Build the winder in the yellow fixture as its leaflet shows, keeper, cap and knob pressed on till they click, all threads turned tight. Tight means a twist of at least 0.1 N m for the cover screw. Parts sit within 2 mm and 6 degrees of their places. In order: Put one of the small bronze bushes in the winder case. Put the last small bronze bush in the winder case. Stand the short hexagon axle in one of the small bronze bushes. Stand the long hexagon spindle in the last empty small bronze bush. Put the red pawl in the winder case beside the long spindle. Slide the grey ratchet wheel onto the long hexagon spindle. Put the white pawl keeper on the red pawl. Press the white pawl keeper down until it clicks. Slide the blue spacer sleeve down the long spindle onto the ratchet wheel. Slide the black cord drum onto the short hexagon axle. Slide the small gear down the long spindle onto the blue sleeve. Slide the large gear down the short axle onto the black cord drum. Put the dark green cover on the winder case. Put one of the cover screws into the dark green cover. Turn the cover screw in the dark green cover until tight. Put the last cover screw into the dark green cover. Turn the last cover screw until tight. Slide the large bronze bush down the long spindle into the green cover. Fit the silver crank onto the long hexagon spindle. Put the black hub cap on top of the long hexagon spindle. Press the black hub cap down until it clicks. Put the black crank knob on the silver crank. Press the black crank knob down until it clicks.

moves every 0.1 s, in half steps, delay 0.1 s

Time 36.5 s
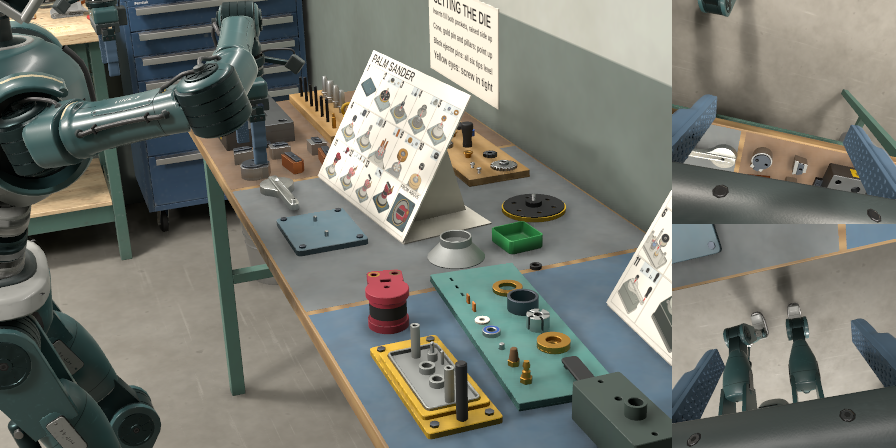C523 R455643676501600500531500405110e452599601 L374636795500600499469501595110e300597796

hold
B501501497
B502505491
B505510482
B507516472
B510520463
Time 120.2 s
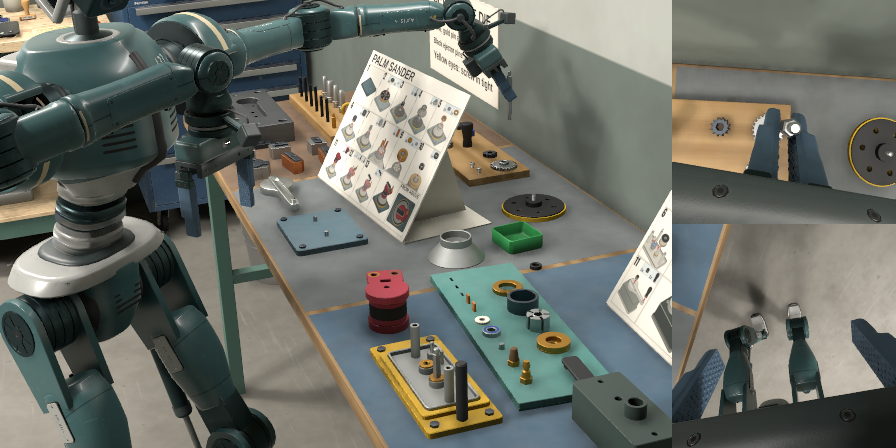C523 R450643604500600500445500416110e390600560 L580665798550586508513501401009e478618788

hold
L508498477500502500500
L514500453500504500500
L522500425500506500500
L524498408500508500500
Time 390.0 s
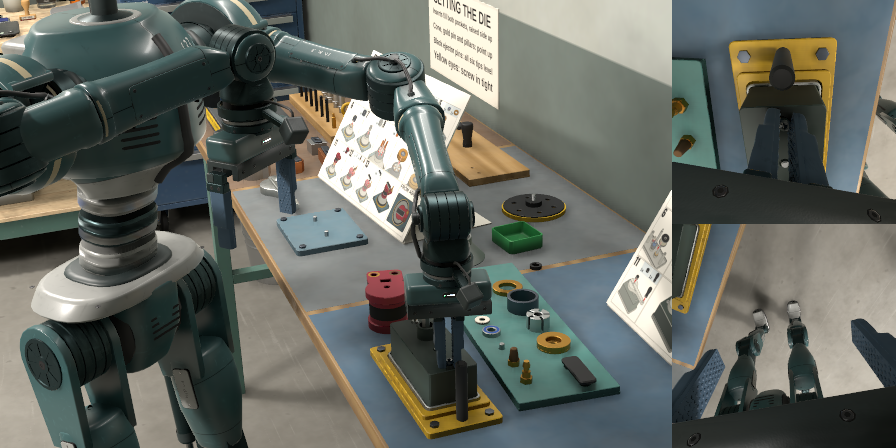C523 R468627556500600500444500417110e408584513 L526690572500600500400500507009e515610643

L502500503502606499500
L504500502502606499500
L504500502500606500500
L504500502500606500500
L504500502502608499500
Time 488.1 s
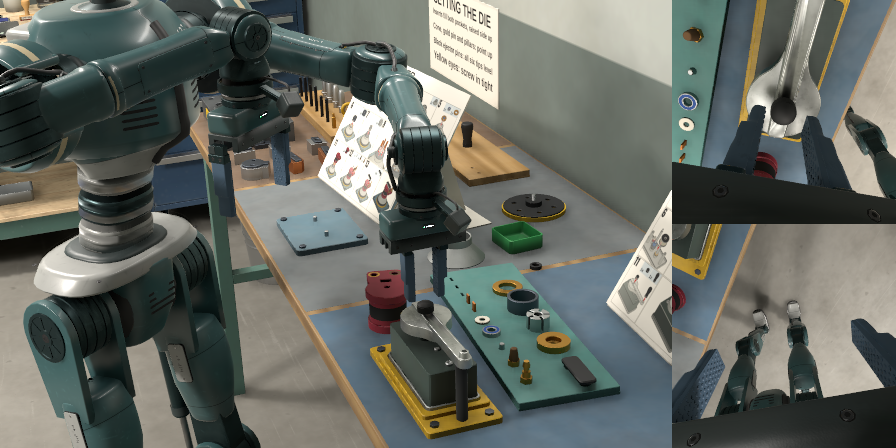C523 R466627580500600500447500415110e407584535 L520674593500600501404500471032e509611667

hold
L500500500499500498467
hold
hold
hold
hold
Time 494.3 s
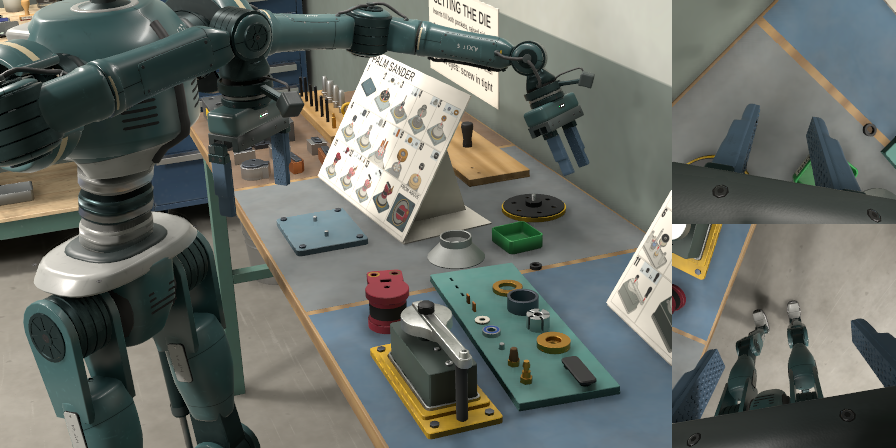C523 R466627580500600500447500415110e407583535 L598675712535588469433501426042e506612746

L500500500
hold
hold
B498502501
B494506502
B489511503
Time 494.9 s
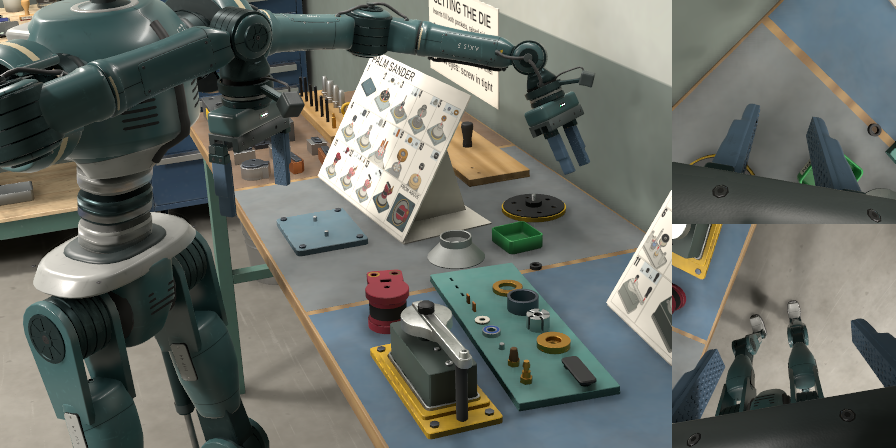C523 R466627581500600500447500415110e407583535 L598675714535588470433501425042e506612746

B485515505
B481519506
B478523507
B475526508
B472529510
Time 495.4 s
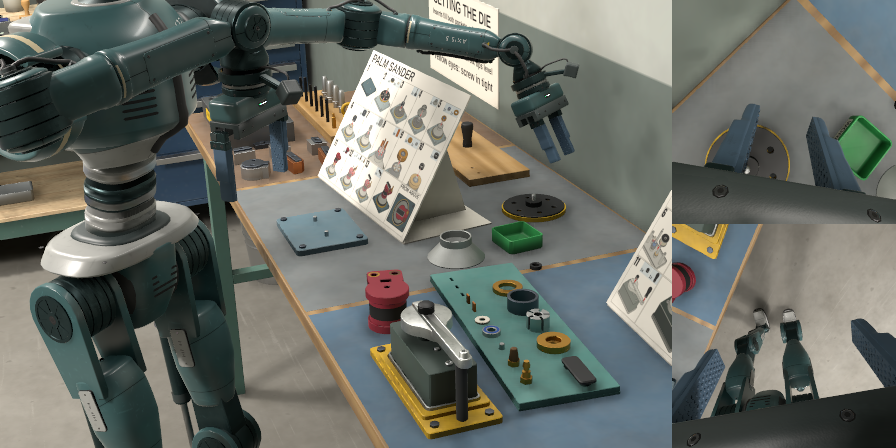C523 R464627596500600500449500414110e406583548 L594675732536588471435501424042e502612760

B469532511
B467534511
B465535511
B464536512
B464537512
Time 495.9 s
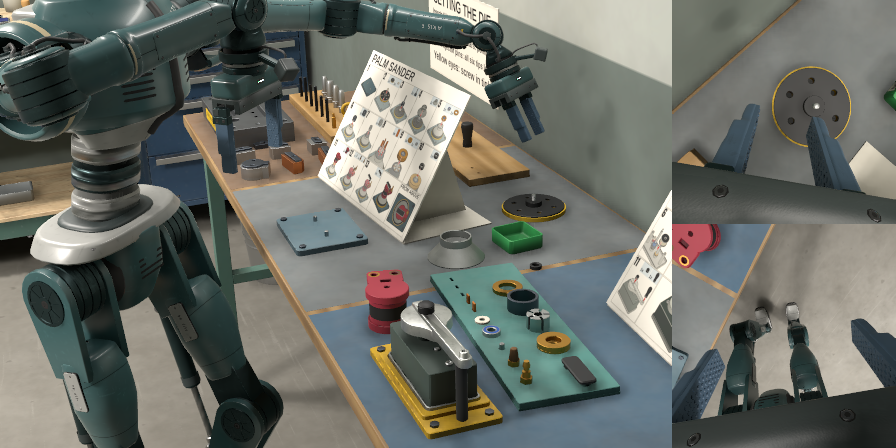C523 R461627624500600500452500412110e405583572 L585675765537588472438501421042e492612788

B464537512
B464536512
B465535512
B467534511
B469532510
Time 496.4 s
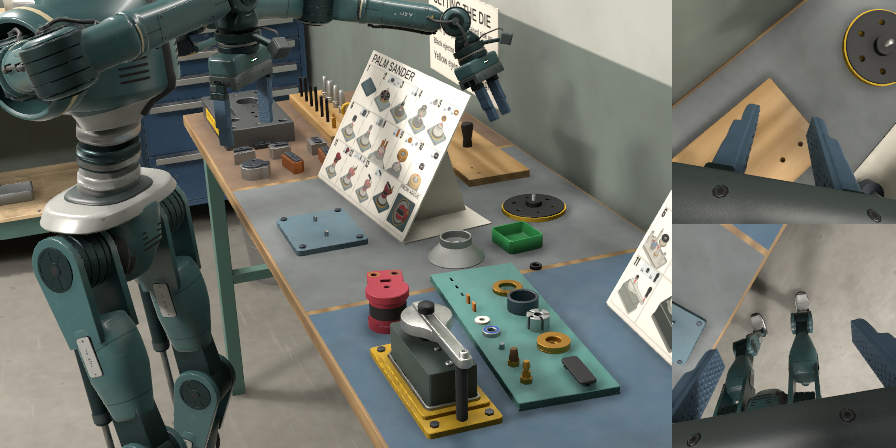C523 R456627657501600500457500410110e403583605 L572675804539588474442501418042e477612825

B470530509
B473527509
B477524508
B481520506
B485515505
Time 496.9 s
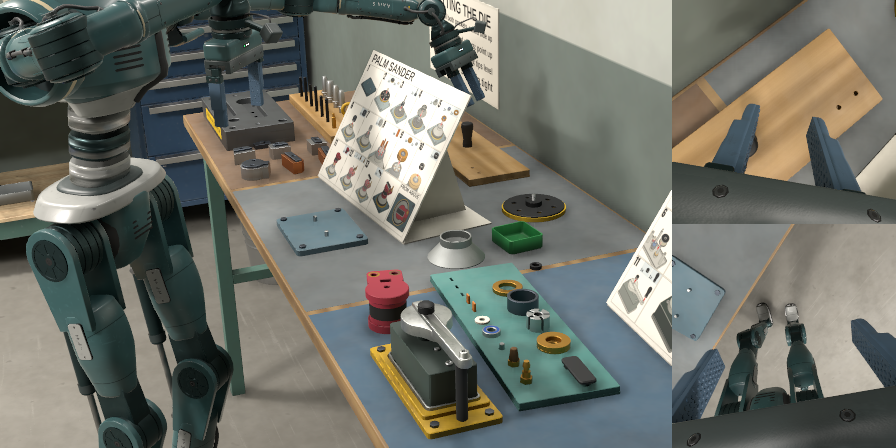C523 R452627676501600499459500409110e400583621 L564675827540588475445501417042e469612844

B489511504
B493507503
B497504501
hold
hold
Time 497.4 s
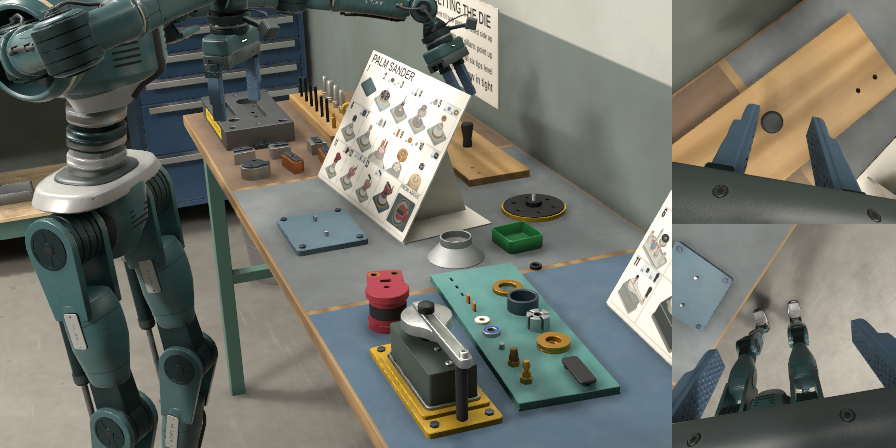C523 R451627683501600499460500408110e399583629 L561675835540588475446501416042e465612852

hold
hold
hold
hold
hold
L502508503
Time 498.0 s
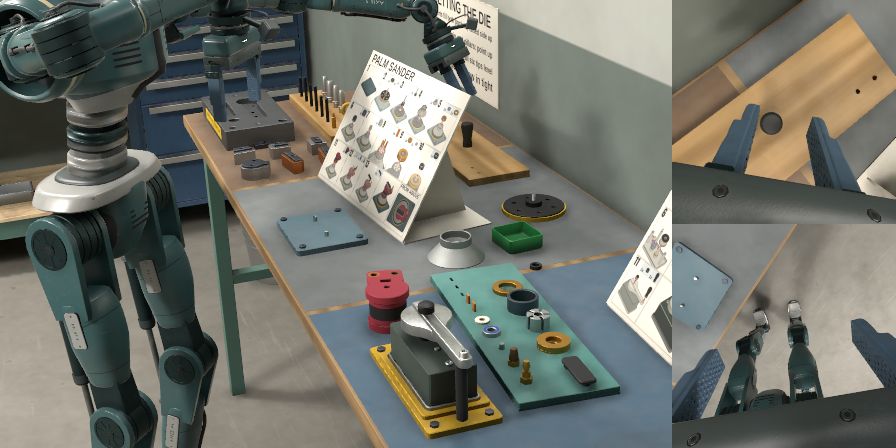C523 R451627683500600500460500408110e399583629 L561675834540588475446501416042e465612852

L504520507
L503534505
L503542505
L502538503
L500528500
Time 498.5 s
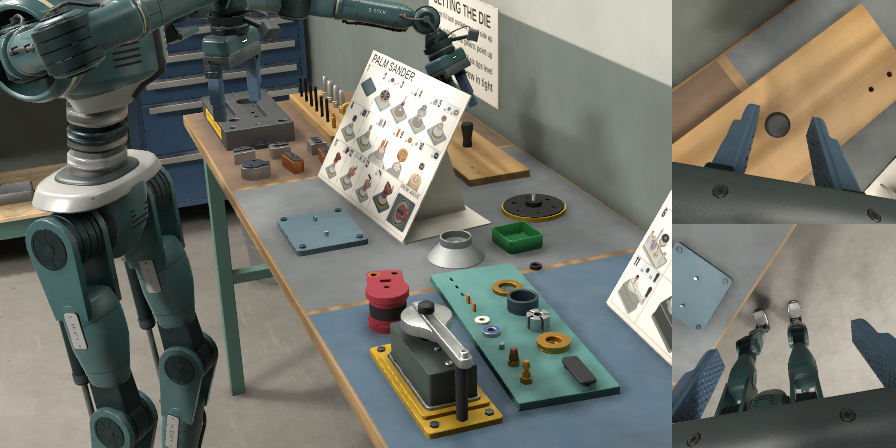C523 R451627683500600500460500408110e399583629 L562683836540588475446501416042e467616849

L500514500
hold
hold
L500512500
L501526502
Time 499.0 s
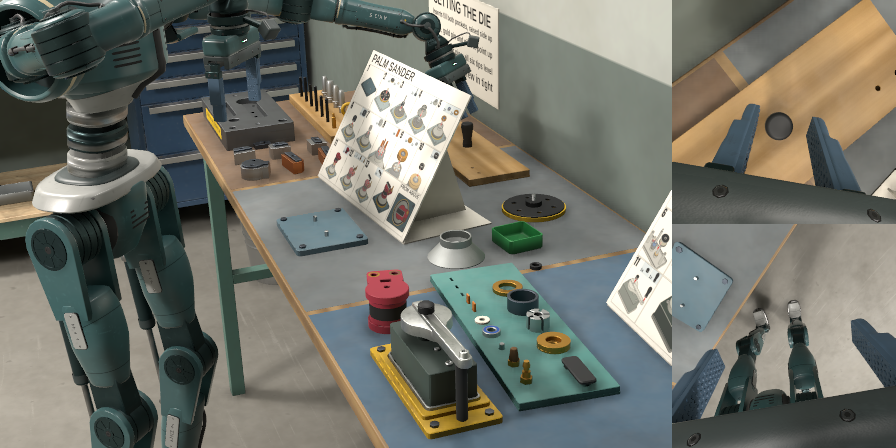C523 R451627683501600500460500408110e399583629 L562685836540588475446501416042e467617848

L501538502
L501542502
L500534500
L498522501
L498512501
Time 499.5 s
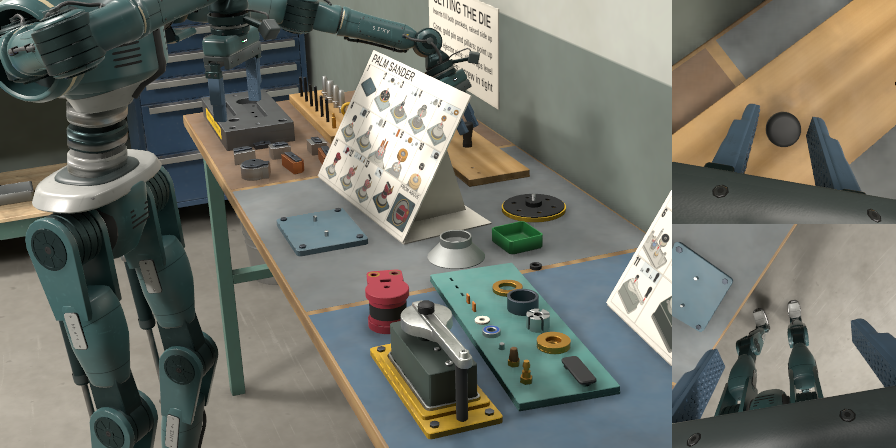C523 R451627683500600500460500408110e399583629 L562694836540588475446501416042e469621844

hold
L502500499
L502500499500500500460
L500500500500500500460
L500500500500500500461
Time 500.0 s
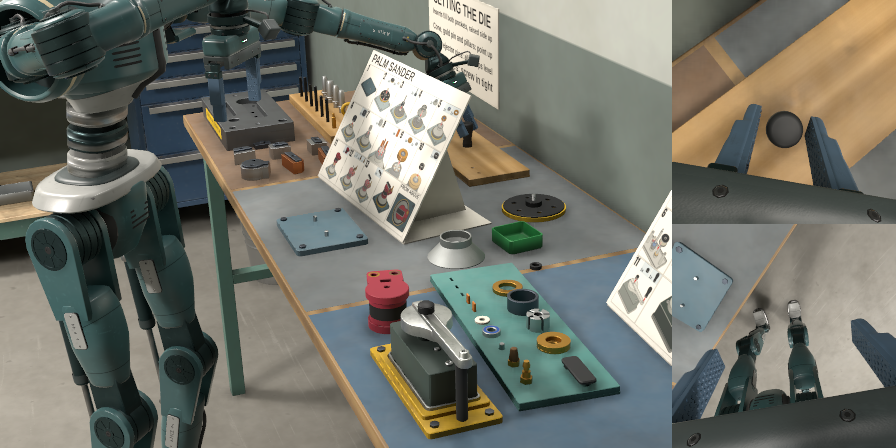C523 R451627683500600500460500408110e399583629 L562696836540588476446501416035e469622844

hold
hold
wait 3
L500482500
L500460500
L498438501
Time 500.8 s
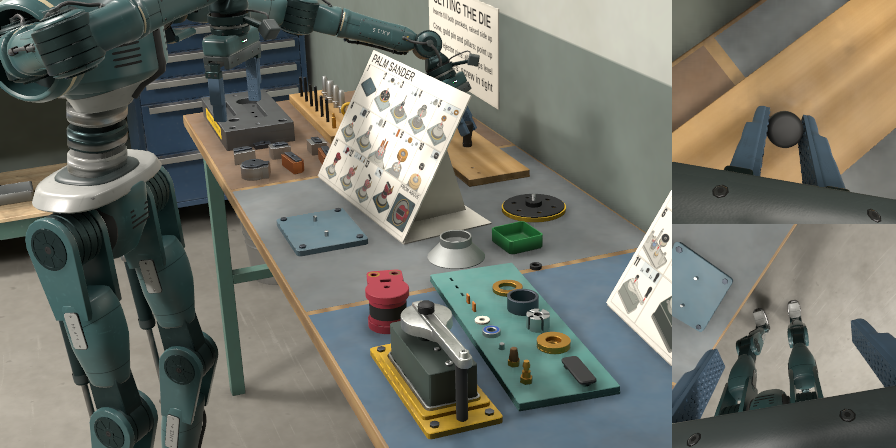C523 R451627683500600500460500408110e399583629 L562693836540588475446501416026e468620846

L500424500
L500418500
L500420500
L500436500
L500456500
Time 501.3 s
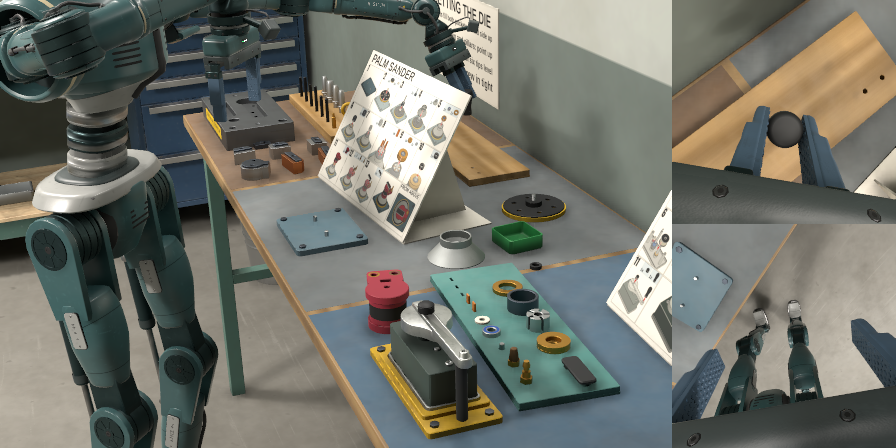C523 R451627683500600500460500408110e399583629 L562674836540588476446501416026e466612851

L500478500
hold
L500500500
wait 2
B501498500
B504495500
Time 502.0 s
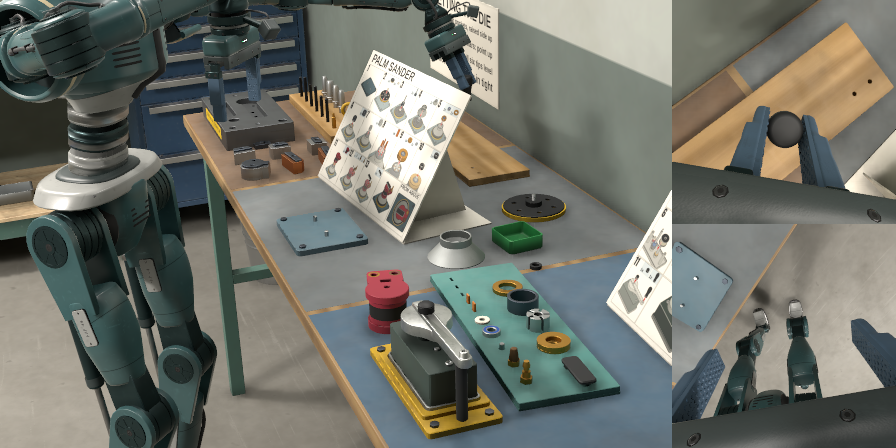C523 R451627683500600500460500408110e399583629 L562668836540588475446501416026e465610852

B507492500
B510488500
B512485501
B514482501
B516479501
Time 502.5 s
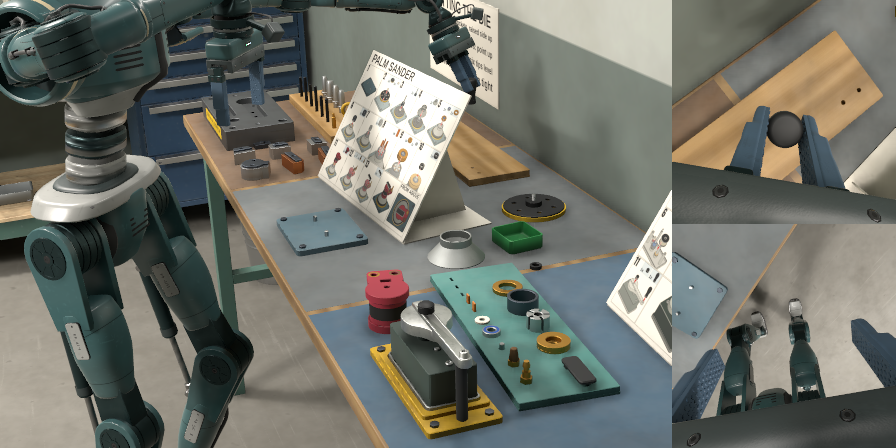C523 R453627674501600500460500408110e402583620 L564668827540588475446501416026e468610844

B519476501
B521474501
B523472501
B525469501
B527467501
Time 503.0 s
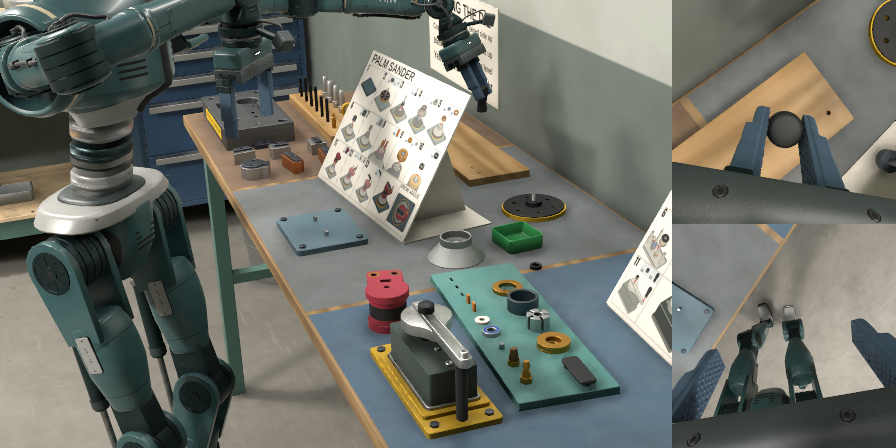C523 R458627658501600500461500408110e406583606 L568668812540588476446501416026e471610830

B528465501
B528465501
B529463501
B530462501
B531461502
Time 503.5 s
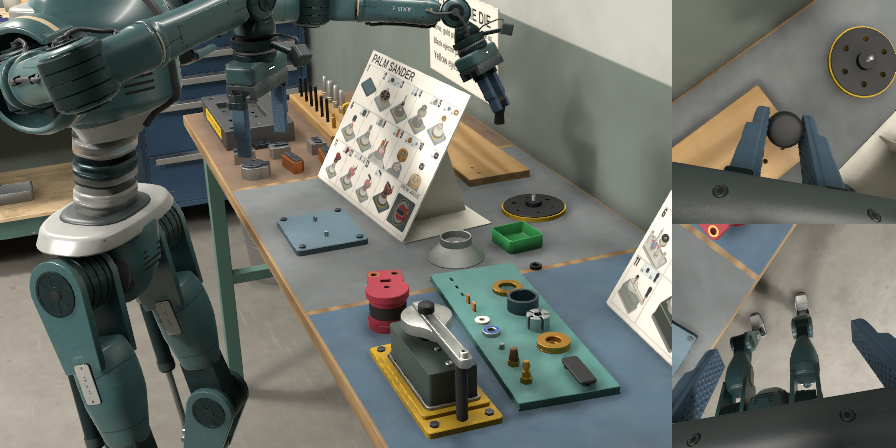C523 R465627635501600500461500408110e413583583 L575668789540588476446501416026e478610807

B531462502
B531462501
B531462501
B530462501
B530463502
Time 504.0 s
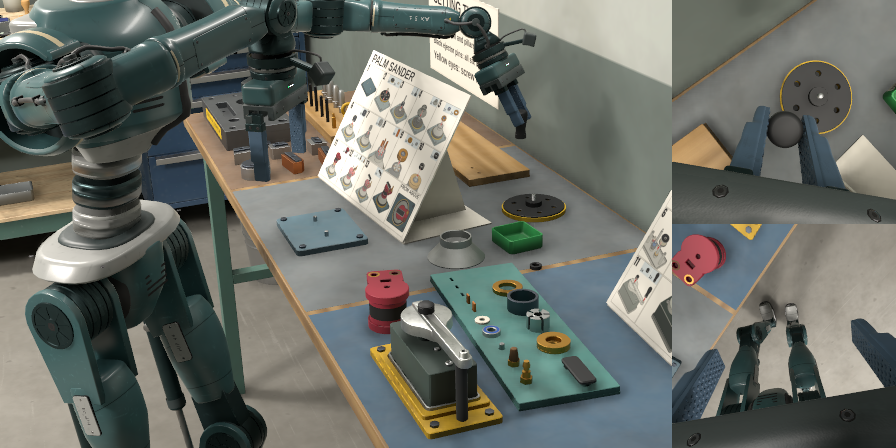C523 R473627609500600500462500408110e422583557 L582668764540588476447501415026e485610781

B529464501
B527466501
B525468501
B524470501
B523472501
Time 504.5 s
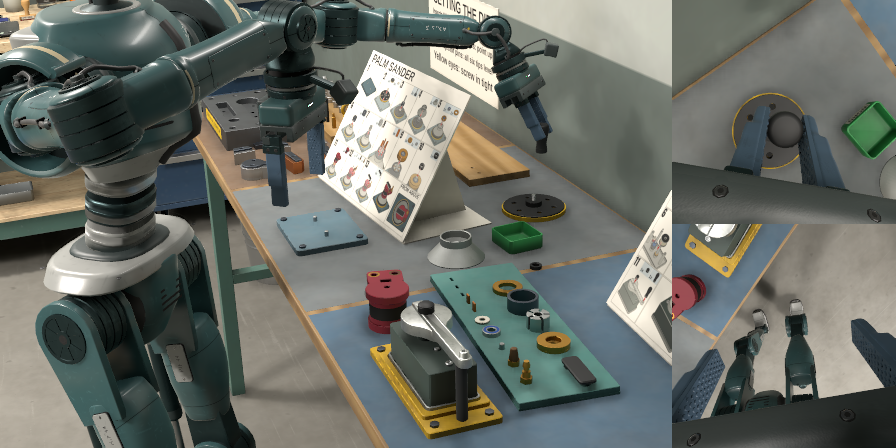C523 R480627586500600500462500407110e429583533 L589668741540588476447501415026e491610758

B521474501
B519477501
B516480501
B514483501
B511486500
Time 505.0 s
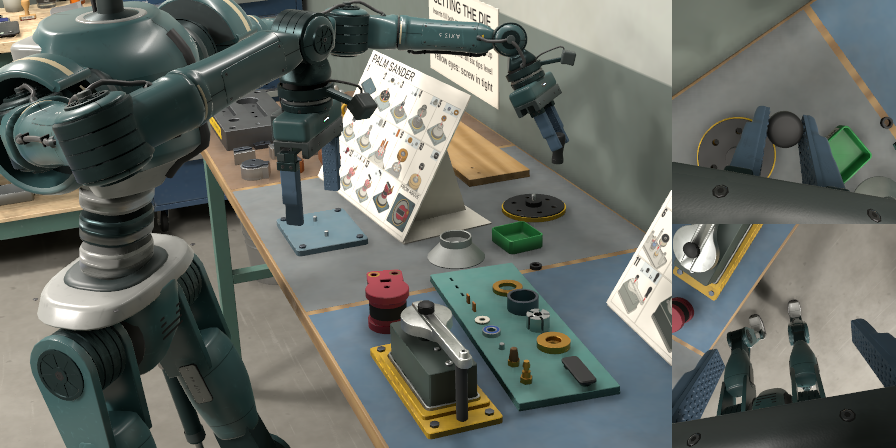C523 R486627569500600500462500407110e436583515 L594668725540588476448501415026e497610739

B508489500
B506492500
hold
hold
hold
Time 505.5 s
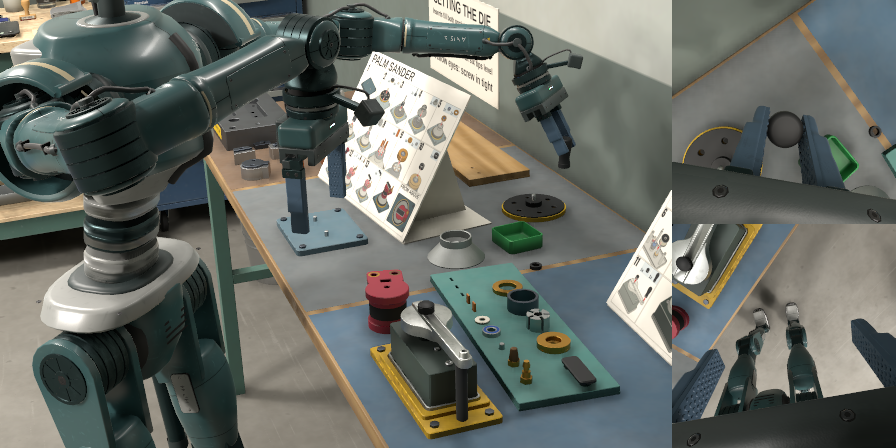C523 R487627565500600500462500407110e437583510 L595668721540588477448501415026e498610735

hold
hold
hold
hold
hold
L496494477500502500500
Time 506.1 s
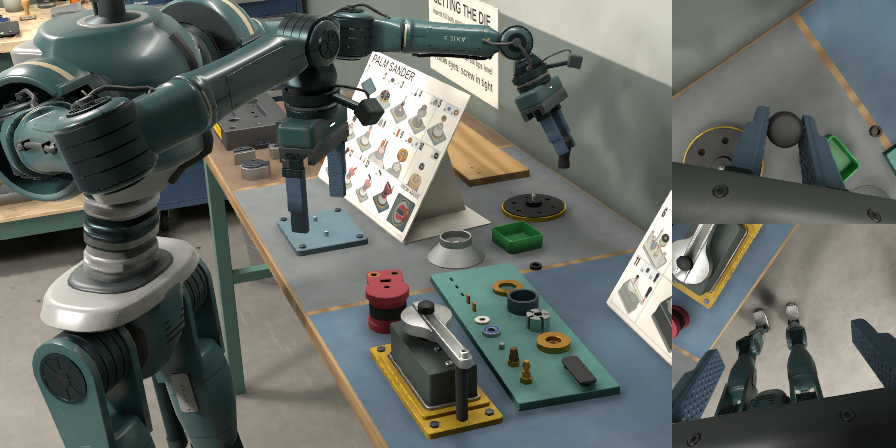C523 R487627565501600500462500407110e437583510 L595668721540588476448501415026e498610735

L492492449500504500500
L486492423500508500500
L480494405500510500500
L474494395500512500500
L471494392498512501500
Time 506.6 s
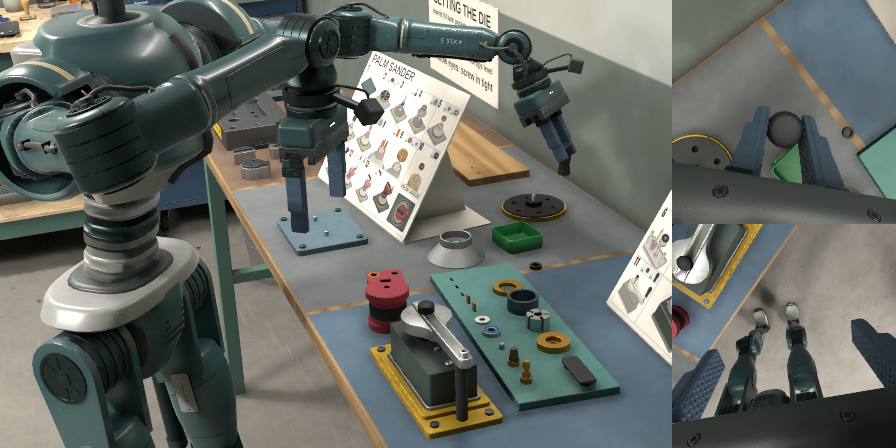C523 R487627565500600500462500407110e437583510 L592667705539588474443501418026e497610736

L466494393498512501500
L465496394500514500500
L464496396500514500500
L461496396498514501500
L458494398500514500500
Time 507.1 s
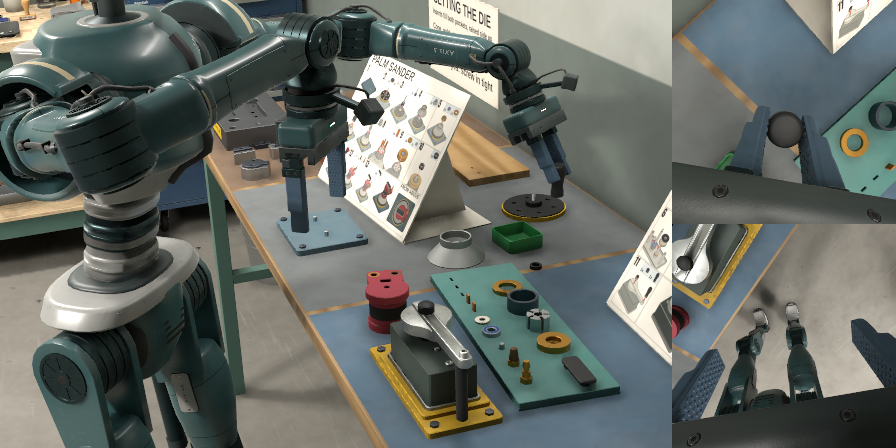C523 R487627565500600500462500407110e437583510 L581665673535588469433501426026e501611732

L457494396500514500500e520496475
L458494398498514501500
L458494398498514501500
L455496397500516500500
L458494398500516500500
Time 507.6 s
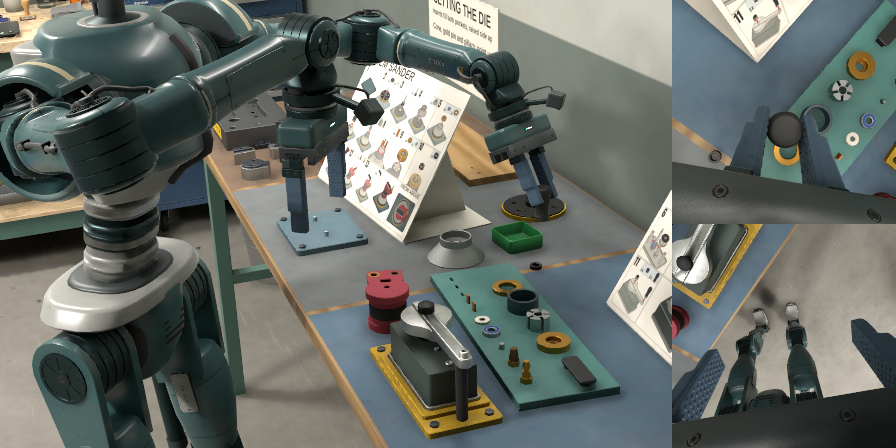C523 R487627565500600500462500407110e437584510 L571664648531588464424500435026e506611725

L459494397500514500500
L459496397500514500500
L459496397500514500500
L459494397500514500500
L459494397500514500500e522498425
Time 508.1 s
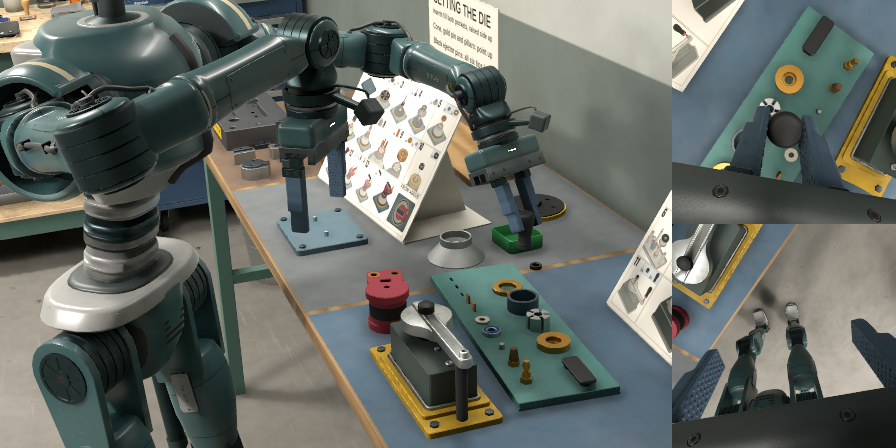C523 R487627565500600500462500407110e437583510 L558663616525588460415500447026e515613705

L460494398498514501500e518496423
L459496399498514501500
L458498398500514500500
L456498399499514498500
L452498401499512498500
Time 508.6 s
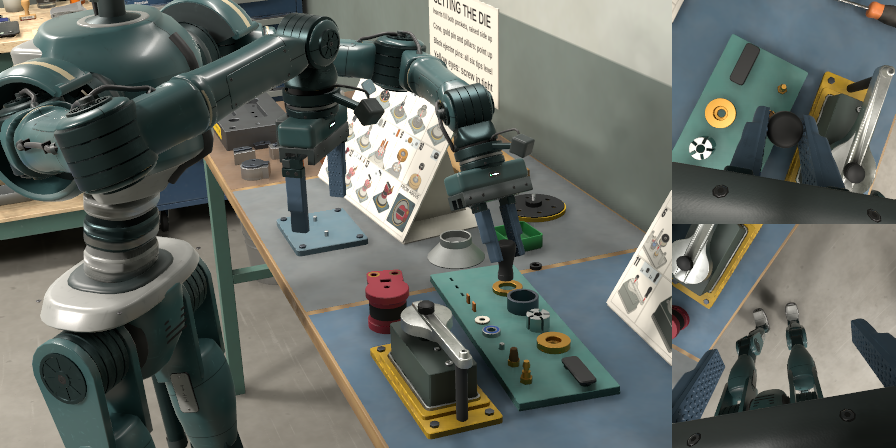C523 R487627565500600500462500407110e437583510 L547662588519588457409500459026e518613683

L451500402500512500500
L447502404500512500500
L449508414500510500500
L454514427498508501500
L470524452498506501500
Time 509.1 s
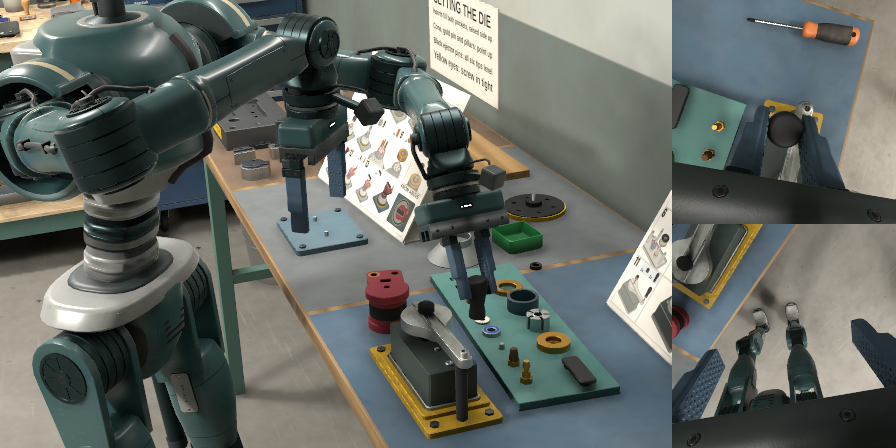C523 R487627565500600500462500407110e437583510 L533663563514588456405500469026e515614660

L487528477
L497518495
hold
hold
hold
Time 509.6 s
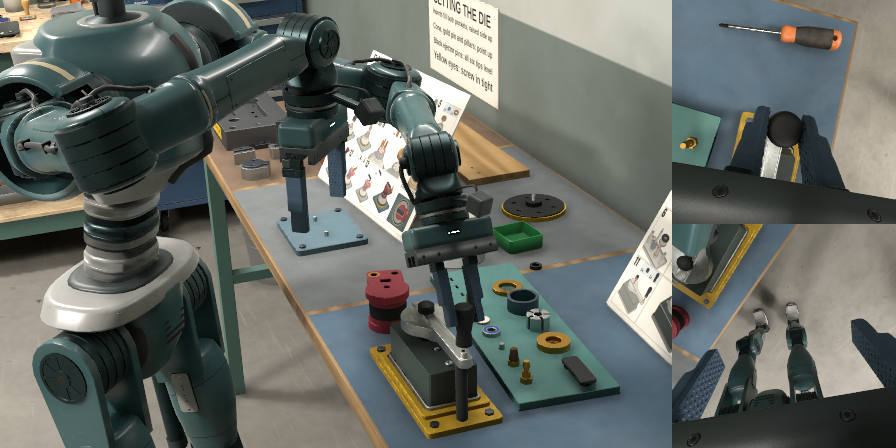C523 R487627565500600500462500407110e437583510 L530667558513588455404500471026e513616658

L500510500502500499500
L500522500
L500522500
L500514500
L500506500
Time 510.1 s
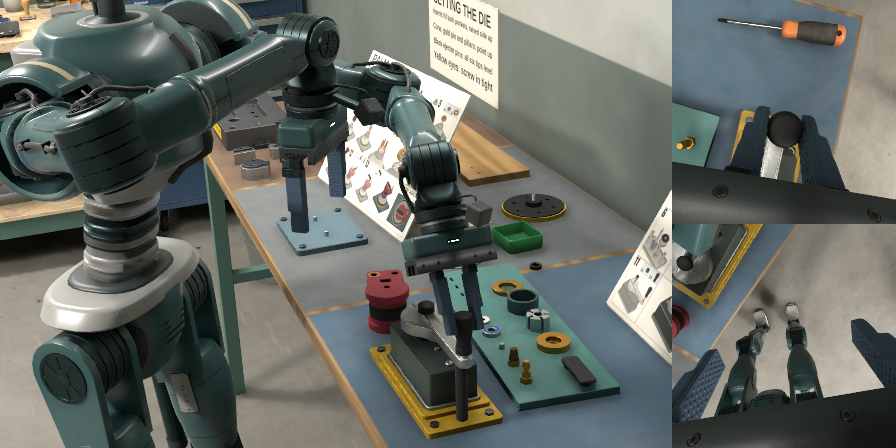C523 R487627565500600500462500407110e437583510 L530670558514588455404500471026e513618657

L500502500
hold
hold
L500500500500500500510
hold
hold
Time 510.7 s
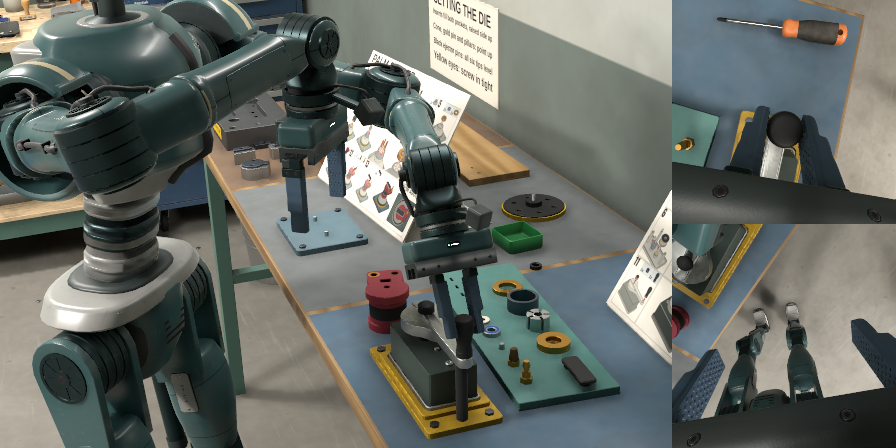C523 R487627565501600500462500407110e437583510 L530671558514588455404500471030e513618657

hold
L501498502503500501500
L501496502508500502500
L499492503514500504500
L498488504519500505500
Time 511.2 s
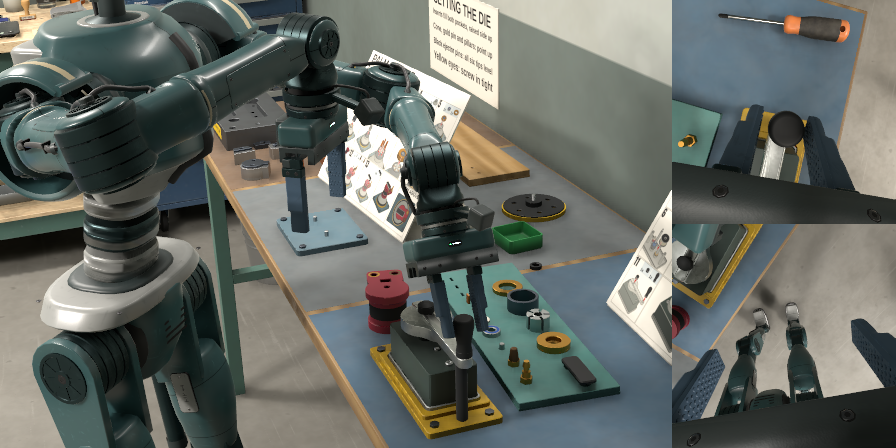C523 R487627565500600500462500407110e437583510 L530671559513590459404500471036e513617656

L499482505526500508500
L497480506531500510500
L497478506533500509500
L499480505530500508500
L501484502526500508500
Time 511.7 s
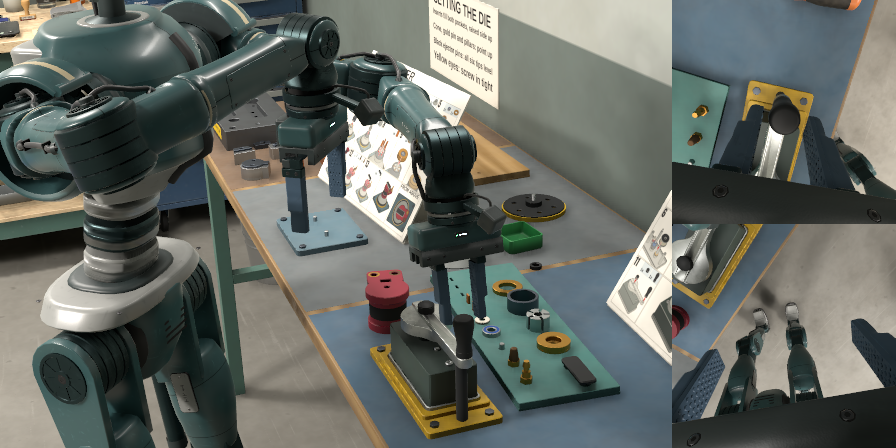C523 R487627565500600500462500407110e437583510 L530666560506599484404501471036e508610643

L502490499522500506500
L501492497516498504500
L501496497511498503500
L501498497505500501500
hold
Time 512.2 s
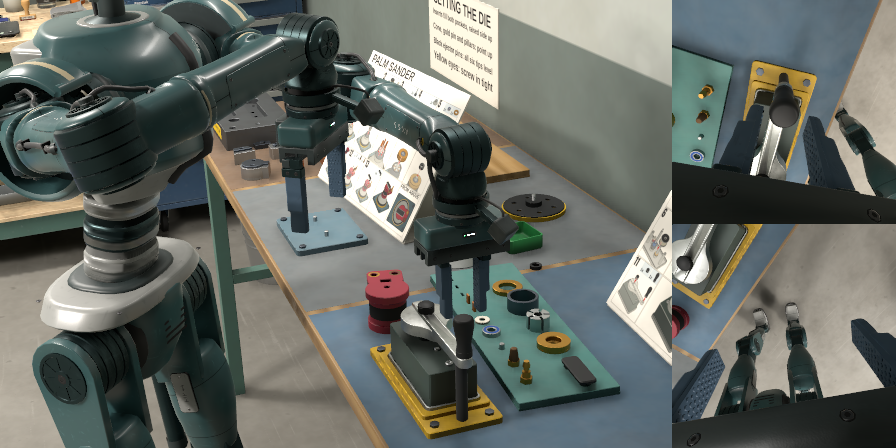C523 R487627565500600500462500407110e437583510 L530663560500600500404500471036e496605627

hold
hold
L500500500500500500464
L500500500
hold
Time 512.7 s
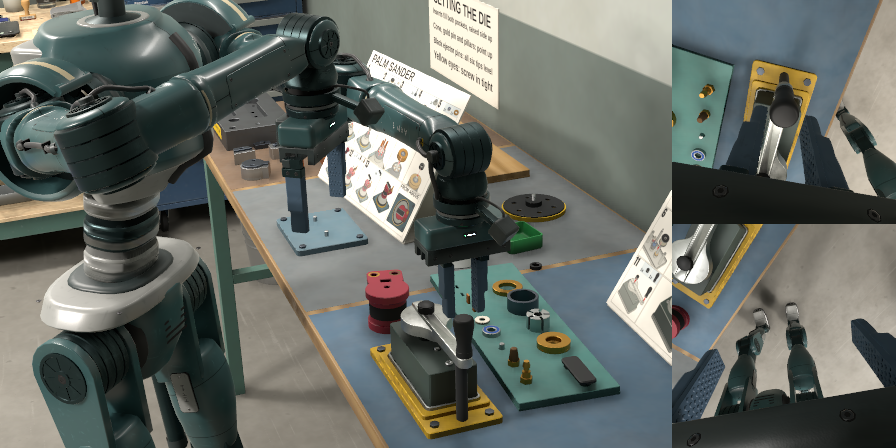C523 R487627565501600500462500407110e437583510 L530663560501600500404501471025e494605625

hold
hold
hold
L500504500
L500510500
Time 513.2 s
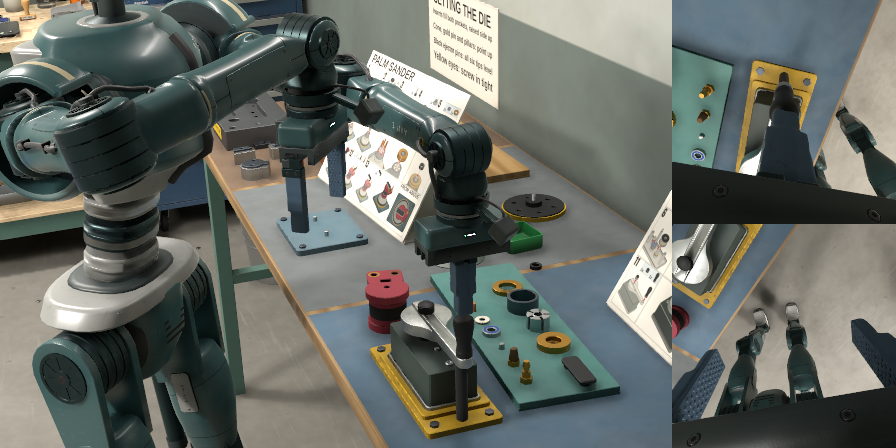C523 R487627565501600500462500407110e437583510 L530663560501600500404500471000e494605625

L500514500
L500512500
L500508500
hold
hold
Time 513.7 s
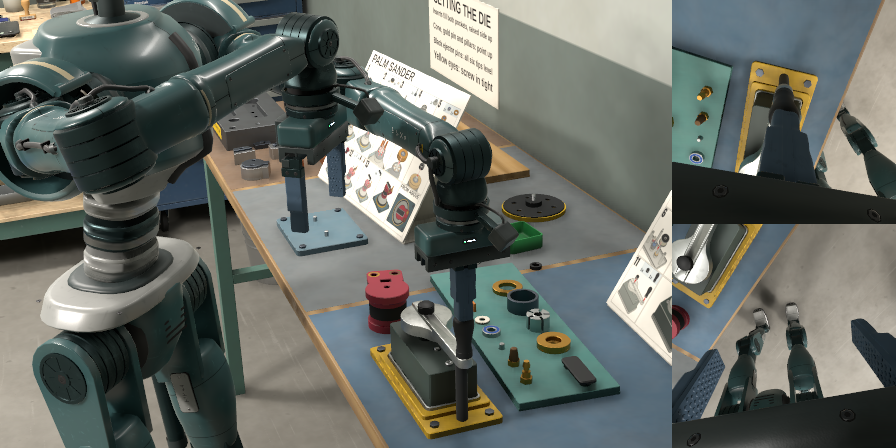C523 R487627565501600500462500407110e437583510 L530665559501600500404501471000e493606625

L501514502
L501520502
L501528502
L501532502
L501536502
L501538502
